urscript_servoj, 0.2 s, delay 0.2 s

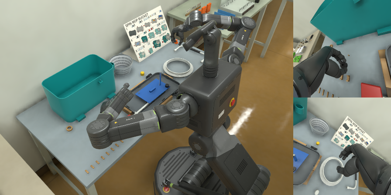R joints 138 77 -111 124 -102 77 -127, 450 -330 984, 0 0 -100, 100 -10 0, 30, tips 14 24 124, 24 70 126, 6 69 125, -10 40 66, -21 39 60. L joints 89 58 -99 124 40 -86 103, 467 263 777, 0 0 -100, -87 -50 0, 17, tips 15 -29 124, 25 -60 126, 6 -62 125, -10 -41 57, -22 -42 51. Torso joints 194. Base. Camera -299 823 1848, 46 -53 -71, -75 -66 0
servoj([2.4149, 1.3417, -1.9323, 2.1574, -1.7732, 1.3517, -2.2170]) # right
rq_move(175) # right
set_thumb([0.014, 0.024, 0.124]) # right
set_index([0.024, 0.070, 0.126]) # right
set_middle([0.006, 0.069, 0.125]) # right
set_ring([-0.010, 0.040, 0.066]) # right
set_little([-0.021, 0.039, 0.060]) # right
servoj([1.5598, 1.0150, -1.7215, 2.1708, 0.6969, -1.5042, 1.7933]) # left
rq_move(209) # left
set_thumb([0.015, -0.029, 0.124]) # left
set_index([0.025, -0.060, 0.126]) # left
set_middle([0.006, -0.062, 0.125]) # left
set_ring([-0.010, -0.041, 0.057]) # left
set_little([-0.022, -0.042, 0.051]) # left
set_torso([0.194])
set_base([0.000, 0.000, 0.0000])

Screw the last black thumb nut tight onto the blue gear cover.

servoj([2.4133, 1.3418, -1.9336, 2.1574, -1.7745, 1.3497, -2.2166]) # right
rq_move(176) # right
set_thumb([0.015, 0.025, 0.124]) # right
set_little([-0.021, 0.039, 0.059]) # right
servoj([1.5690, 0.6953, -1.6804, 2.1009, 0.7708, -1.6982, 1.9457]) # left
rq_move(248) # left
set_thumb([0.017, -0.050, 0.117]) # left
set_index([0.022, -0.049, 0.122]) # left
set_middle([0.006, -0.051, 0.121]) # left
set_ring([-0.010, -0.042, 0.056]) # left
set_little([-0.021, -0.041, 0.052]) # left
set_base([0.000, 0.000, 0.0004])
